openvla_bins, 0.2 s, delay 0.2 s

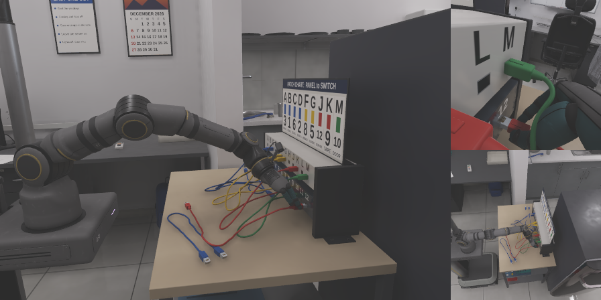R 188 143 788, 61 77 19, 8 18 -98, 4, tips 12 28 104, 13 51 105, 6 38 54. Base. Camera 394, -3 -97 -23

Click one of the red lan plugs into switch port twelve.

129 128 129 130 130 129 0 128 130 127 128 125 127 128 128 128 128 128 128
